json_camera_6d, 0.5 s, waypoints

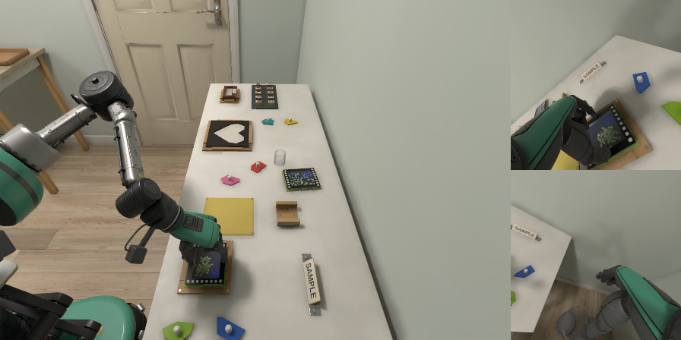R -164 262 254, -1 74 68, 95 21 -21, 96, tips 15 -12 123, 21 106 124, 4 106 125, -13 107 122, -28 104 102. L -112 204 621, 0 73 68, -100 1 -1, 42, tips 15 -8 125, 15 -85 126, 6 -43 74, -10 -40 66, -21 -39 59. Base. Camera 1410, 1 -73 -68
{"right": {"position": [-0.164, 0.262, 0.254], "rotation": [0.299, -0.642, 0.706, 0.954, 0.211, -0.213], "gripper": 0.096, "thumb": [0.015, -0.012, 0.123], "index": [0.021, 0.106, 0.124], "middle": [0.004, 0.106, 0.125], "ring": [-0.013, 0.107, 0.122], "little": [-0.028, 0.104, 0.102]}, "left": {"position": [-0.112, 0.204, 0.621], "rotation": [0.011, 0.682, -0.732, -1.000, 0.005, -0.010], "gripper": 0.042, "thumb": [0.015, -0.008, 0.125], "index": [0.015, -0.085, 0.126], "middle": [0.006, -0.043, 0.074], "ring": [-0.010, -0.040, 0.066], "little": [-0.021, -0.039, 0.059]}, "base": [0.000, 0.000, 0.000]}

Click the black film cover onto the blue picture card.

{"right": {"position": [-0.164, 0.262, 0.254], "rotation": [0.299, -0.642, 0.706, 0.954, 0.211, -0.213], "gripper": 0.096, "thumb": [0.015, -0.012, 0.123], "index": [0.021, 0.106, 0.124], "middle": [0.004, 0.106, 0.125], "ring": [-0.013, 0.107, 0.122], "little": [-0.028, 0.104, 0.102]}, "left": {"position": [-0.114, 0.207, 0.625], "rotation": [0.011, 0.682, -0.732, -1.000, 0.005, -0.010], "gripper": 0.039, "thumb": [0.014, -0.009, 0.125], "index": [0.015, -0.084, 0.125], "middle": [0.006, -0.044, 0.074], "ring": [-0.010, -0.040, 0.067], "little": [-0.021, -0.039, 0.060]}, "base": [0.000, 0.000, 0.000]}
